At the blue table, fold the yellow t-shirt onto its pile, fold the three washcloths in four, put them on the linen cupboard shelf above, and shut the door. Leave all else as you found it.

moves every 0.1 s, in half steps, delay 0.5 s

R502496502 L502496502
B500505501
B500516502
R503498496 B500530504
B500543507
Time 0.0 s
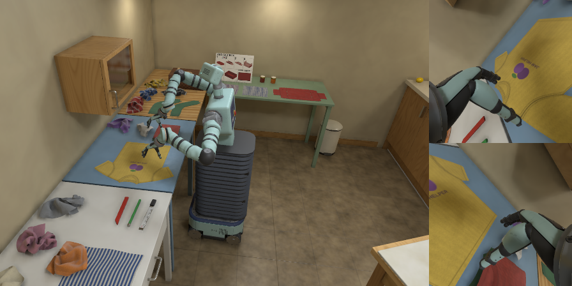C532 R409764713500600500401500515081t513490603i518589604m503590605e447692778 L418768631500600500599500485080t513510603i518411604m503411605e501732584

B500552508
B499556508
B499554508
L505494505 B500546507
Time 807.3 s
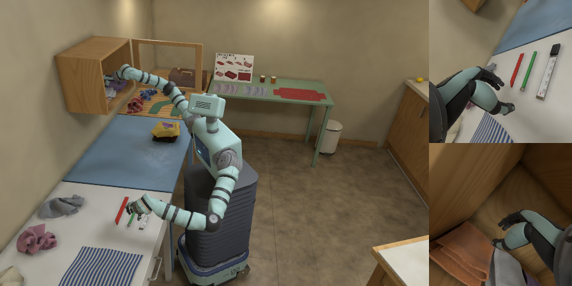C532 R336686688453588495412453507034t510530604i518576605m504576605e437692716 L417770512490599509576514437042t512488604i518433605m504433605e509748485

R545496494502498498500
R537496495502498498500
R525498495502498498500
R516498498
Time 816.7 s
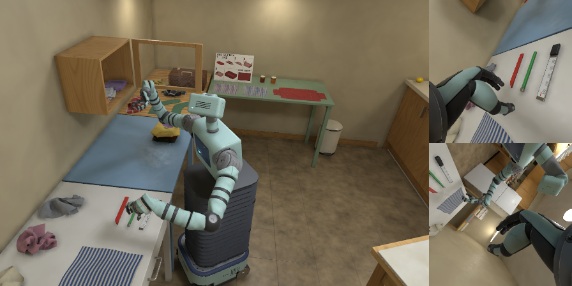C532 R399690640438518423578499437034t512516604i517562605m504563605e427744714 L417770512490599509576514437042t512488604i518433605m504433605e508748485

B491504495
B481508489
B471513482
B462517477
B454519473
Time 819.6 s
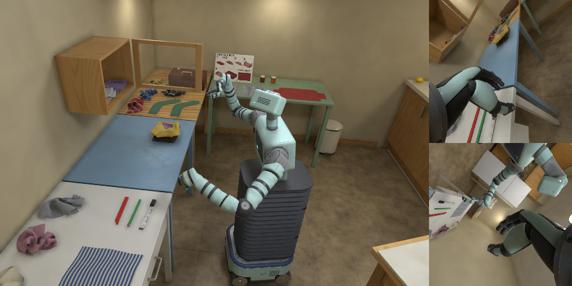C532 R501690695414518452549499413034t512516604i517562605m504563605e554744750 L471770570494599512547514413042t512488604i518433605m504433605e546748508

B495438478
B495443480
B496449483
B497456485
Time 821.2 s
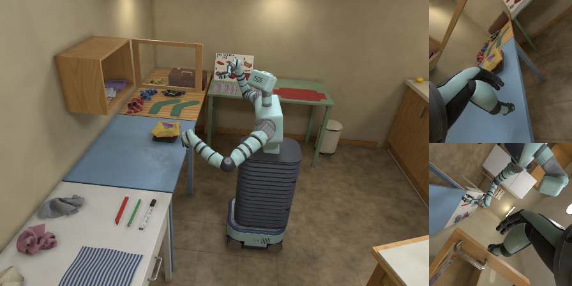C532 R517690780407518467534500406034t512516604i517562605m504563605e580743829 L466771661496599513532514406042t512488604i518433605m504433605e530748591

R483492504500498500500
R471490508500494500500
R460488511500494500500
R454488512502494502500
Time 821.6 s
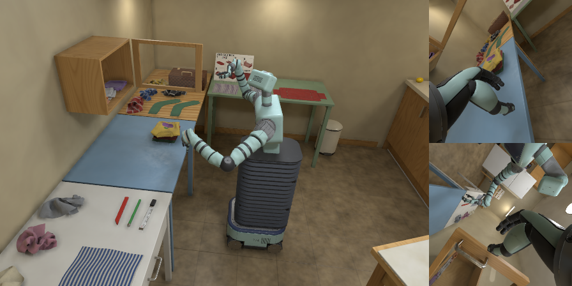C532 R517690781407518467534499406034t512516604i517562605m504563605e580744829 L467770662496599513532514406042t512488604i518433605m504433605e530748591

R454490510502494502500
R457492508500494500500
R457494506500494500500
R458496500500492502500
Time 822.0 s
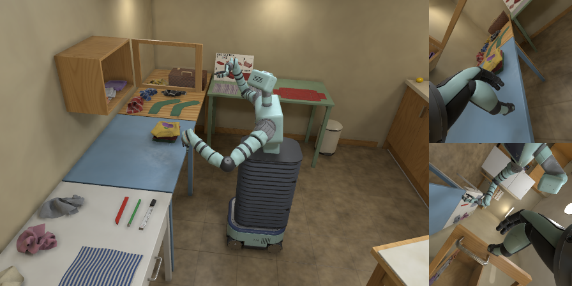C532 R512689782409518464537499407034t512516604i517562605m504563605e577742829 L467770662496599513532514406042t512488604i518433605m504433605e530748591

R459500493500492502500
R460504483500494500500
R463506475500494500500
R473504476
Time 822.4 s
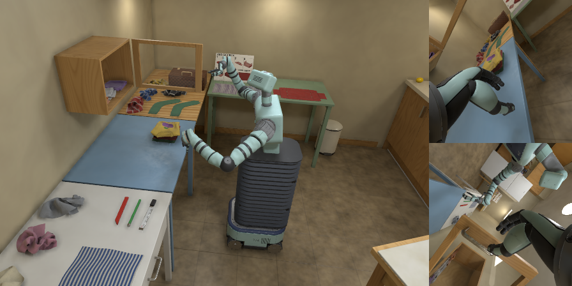C532 R501688784411518459542500409034t512516604i517562605m504563605e570737828 L466770662496599513532514406042t512488604i518433605m504433605e530748591

R486502484500498500500
R495500493500498500500
hold
hold
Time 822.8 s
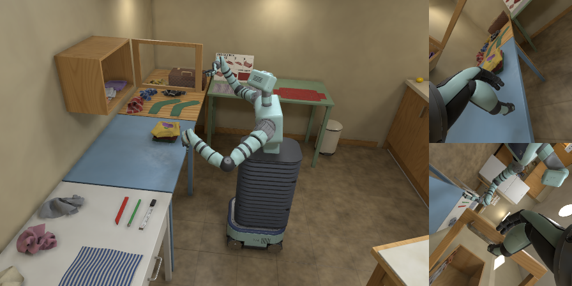C532 R491689782413518453547500412034t512516604i517562605m504563605e562735825 L466771662496599513532514406042t512488604i518433605m504433605e530748591

hold
hold
hold
R504496501
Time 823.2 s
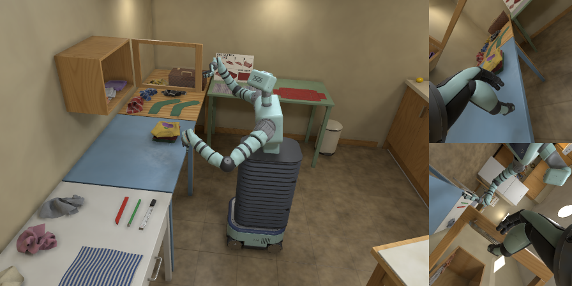C532 R488690779414518451549500413034t512516604i517562605m504563605e558735823 L466770662496599513532514406042t512488604i518433605m504433605e530748591

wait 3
R497500496
R489500490
R483500488
R480502485
R480502485
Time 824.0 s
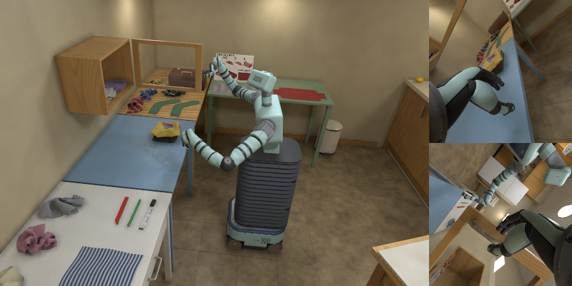C532 R488690780414518452549500413034t512516604i517562605m504563605e558735823 L466770662496599513532514406042t512488604i518433605m504433605e530748591

R480502485500500502500
R483500488
R489500490
R495498495
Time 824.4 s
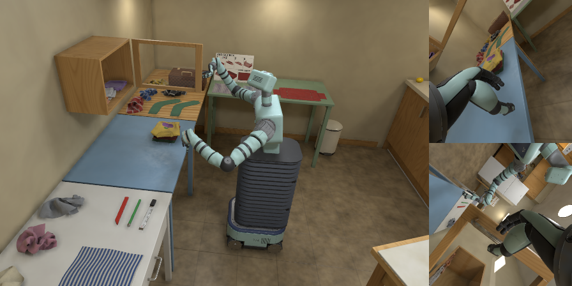C532 R485691778414518451549500413034t512516604i517562605m504563605e556735822 L466770662496599513532514406042t512488604i518433605m504433605e530748591

hold
hold
hold
R504498501t500505500i500495500m500495500
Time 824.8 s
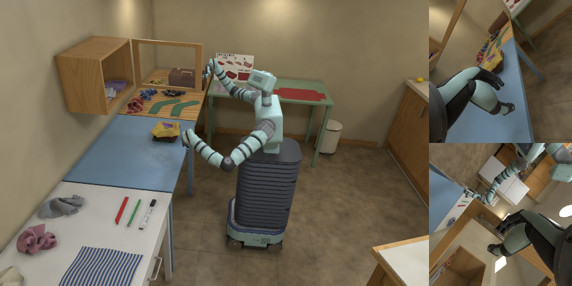C532 R480692775414517451549500413034t512516604i517562605m504563605e552736819 L466771662496599513532514406042t512488604i518433605m504433605e530748591

R504498501500502500500
Rt500505500i500494500m500495500
R503498496t500504500i500494500m500495500
R501498494t500504500i500494500m500495500
Rt500504500i500494500m500495500
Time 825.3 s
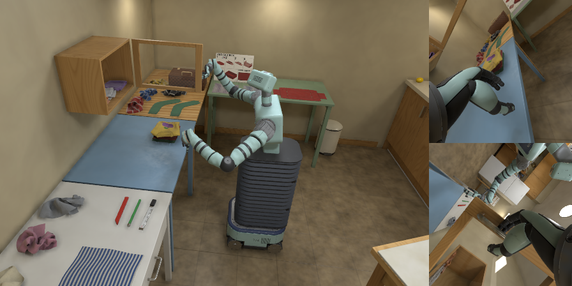C532 R479692775414517451549500413034t512516604i517562605m504563605e551736819 L467770662496599513532514406042t512488604i518433605m504433605e530748591

R501496494t500504500i500494500m500495500
R501498494t500504500i500494500m500495500
R501498494t500504500i500493500m500495500
Rt500505500i500493499m500495500
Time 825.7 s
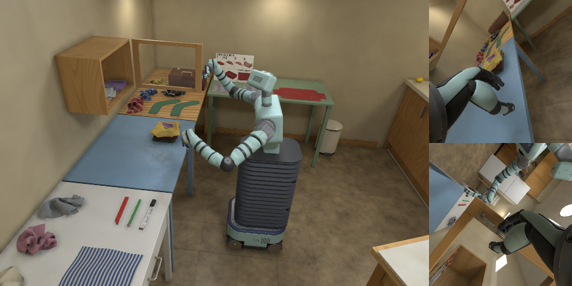C532 R479692775414517452548500413021t513522604i517555606m504556605e552736819 L467770662496599513532514406042t512488604i518433605m504433605e530748591

Rt500505500m500495500
Rt500505500m500495500
Rt500505500i500499500m500496500
Rt500504498i500498499m500499499
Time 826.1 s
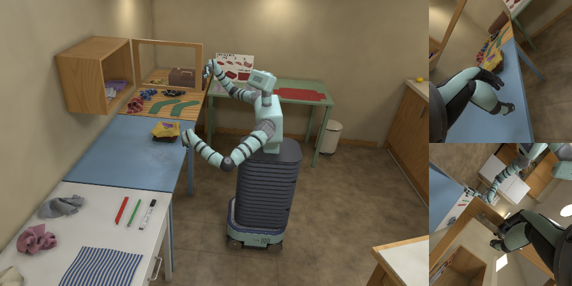C532 R479692774414517452549500413009t513527605i517548606m504550605e551736819 L466770662496599513532514406042t512488604i518433605m504433605e530748591

Rt502517493i499488495m500496497
Rt504528484i498480489m500492495
Rt505532480i497477486m501491494
hold
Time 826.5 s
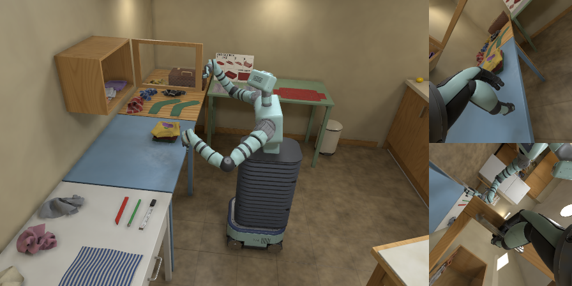C532 R479692773414517452549500413000t513532605i517542605m504544605e551736819 L466771662496599513532514406042t512488604i518433605m504433605e530748591

Rt506528483i497477486m502494497
hold
Rt506528482i497478487
R509494495502500500500t506529482i497477487
R511494491i497477486
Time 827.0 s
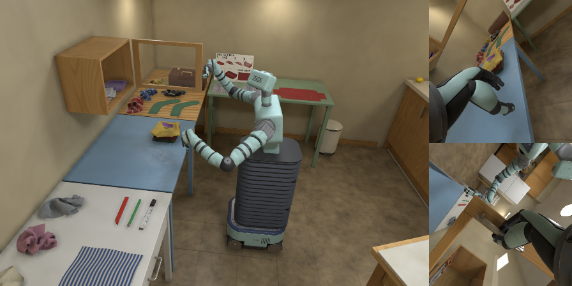C532 R478692773414517452549500413000t512538602i518540605m502539602e551736818 L466771662496599513532514406042t512488604i518433605m504433605e530748591

R510494485i497476486
R509494479500502500500m502494497
R510494471500504500500
R509494465502506502500
R506494458502506502500
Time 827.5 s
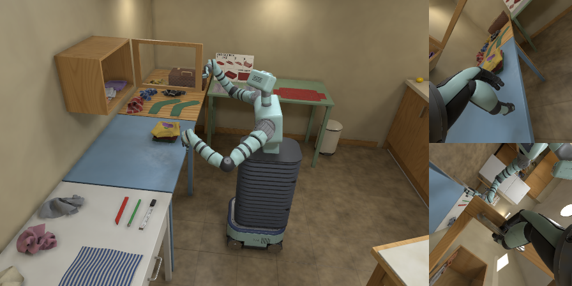C532 R478692773414518452549500413000t512538602i518541605m503538602e551736818 L466771662496599513532514406042t512488604i518433605m504433605e530748591

R504494452500508500500
R503494446500508500500
R501494444502508502500
R500496441500508502500
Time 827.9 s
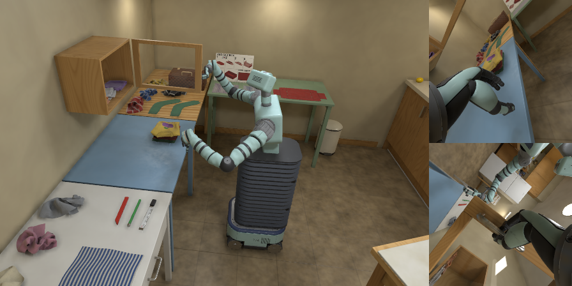C532 R478692768413518454547500412000t512538602i518541605m503537602e550737818 L466771662496599513532514406042t512488604i518433605m504433605e530748591

R500496441500508500500
R497494443502508500500
R495494443502508502500
R493496443500510502500
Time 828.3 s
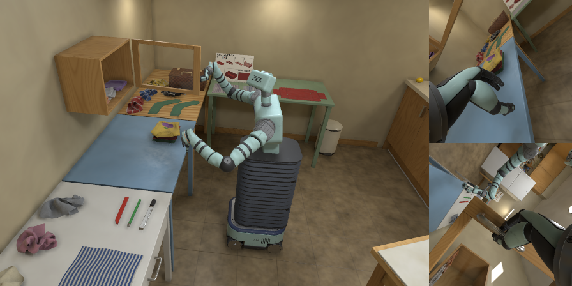C532 R477692758411518459542500409000t512538602i518541605m503537602e547737816 L466771662496599513532514406042t512488604i518433605m504433605e530748591

R491496442500510500500
R489496444500508500500
R489496444500508502500
R487496446500508502500
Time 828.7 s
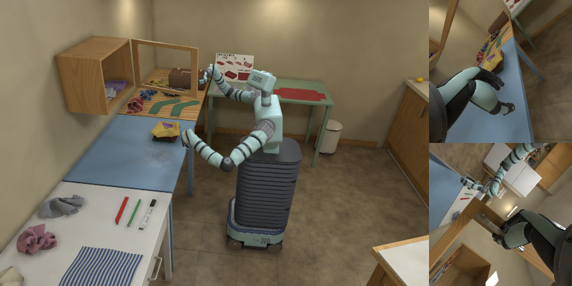C532 R474692746408518465536501407000t512538602i518541605m503537602e543736813 L466771662496599513532514406042t512488604i518433605m504433605e530748591

R485496446500508500500
R485496446502508500500
R483496447502508500500
R481496447500508500500
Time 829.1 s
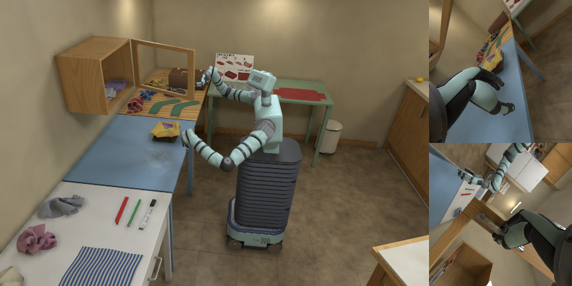C532 R470692734406518471529500404000t512538602i518541605m503537602e537734808 L466771662496599513532514406042t512488604i518433605m504433605e530748591

R479496447500508502500
R479496449502508502500
R476496450502508500500
R476496450500510500500
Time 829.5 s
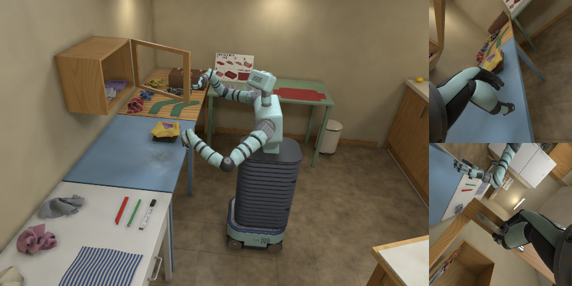C532 R465692723404518478523500403000t512538602i518541605m503537602e531731800 L466771662496599513532514406042t512488604i518433605m504433605e530748591

R474496452500510500500
R474496452500508500500
R472496454502508502500
R472496454502508502500
